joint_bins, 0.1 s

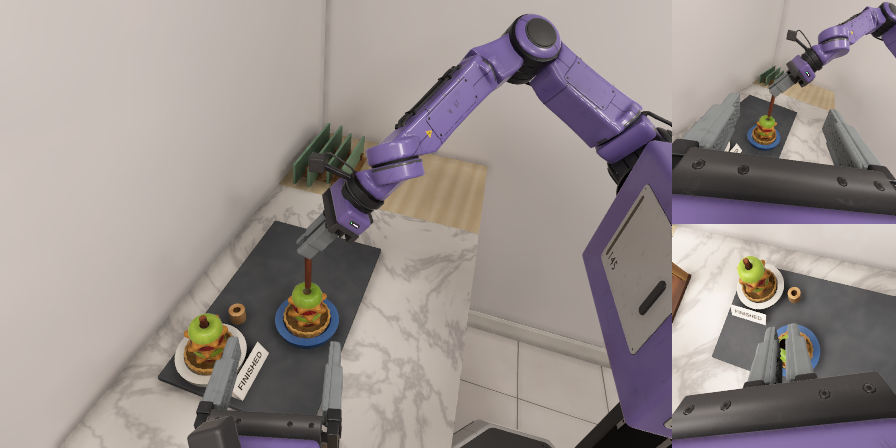R joints 122 18 57 96 72 50 48, 605 10 225, 58 25 -78, 39 -92 0, 11. L joints 144 62 15 89 53 -84 96, 538 284 331, 21 -98 -7, -98 -21 6, 94. Torso joints 741. Camera 438 504 709, 18 -75 -64, -96 -27 5

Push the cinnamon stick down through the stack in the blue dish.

127 128 127 128 126 127 130 25 128 128 128 128 128 128 128 255 128
